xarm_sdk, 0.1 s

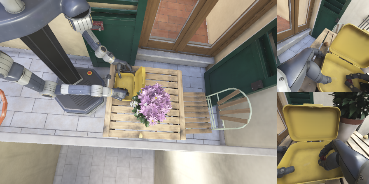R 425 234 723, -16 54 -82, 91 40 8, 10, tips 15 32 124, 23 52 124, 6 61 125, -10 43 56, -22 41 51. L 337 320 729, 81 -23 -53, -19 -97 14, 78, tips 15 0 125, 24 -93 125, 6 -93 125, -10 -40 66, -22 -39 60. Camera 661 -7 1710, -15 30 -94, 66 74 13
right.set_servo_cartesian([425.0, 234.0, 722.6, 174.2, -34.2, 116.9])
right.set_gripper_position(85)
right.move_thumb(14.6, 31.7, 124.3)
right.move_index(22.8, 52.0, 124.3)
right.move_middle(5.9, 60.5, 125.3)
right.move_ring(-10.3, 42.6, 56.2)
right.move_little(-22.1, 41.5, 51.0)
left.set_servo_cartesian([336.9, 320.1, 728.8, 164.8, -56.7, 1.9])
left.set_gripper_position(693)
left.move_thumb(14.9, 0.2, 124.5)
left.move_index(24.0, -93.0, 125.4)
left.move_middle(6.4, -93.2, 124.9)
left.move_ring(-9.5, -40.4, 65.5)
left.move_little(-21.7, -38.6, 59.7)

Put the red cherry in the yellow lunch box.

right.set_servo_cartesian([425.4, 233.8, 722.3, 174.2, -34.2, 116.9])
right.set_gripper_position(103)
right.move_thumb(14.7, 29.7, 124.3)
right.move_index(22.8, 54.0, 124.3)
right.move_middle(6.9, 62.6, 125.3)
right.move_ring(-10.6, 42.0, 56.9)
right.move_little(-21.7, 41.5, 51.0)
left.set_servo_cartesian([337.1, 319.7, 733.0, 164.7, -56.6, 2.5])
left.set_gripper_position(619)
left.move_thumb(14.9, -3.2, 124.5)
left.move_index(24.0, -88.0, 125.3)
left.move_middle(6.5, -89.0, 124.9)
left.move_ring(-9.5, -40.5, 65.7)
left.move_little(-21.4, -39.1, 59.3)
